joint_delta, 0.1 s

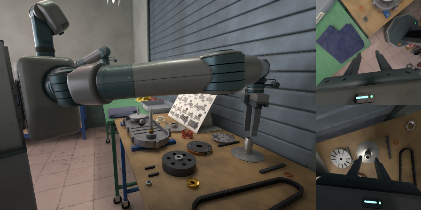R joints 101 60 -100 69 -85 91 -125, 655 -574 932, 0 0 -100, -73 -68 0, 48. L joints 98 64 -68 116 107 -114 3, 486 380 1065, 0 0 -100, -80 -60 0, 56. Torso joints 624. Base. Camera -73 -775 1188, 67 71 -21, 73 -69 -1

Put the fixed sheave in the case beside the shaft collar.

R496499500498500497499500 B500500500
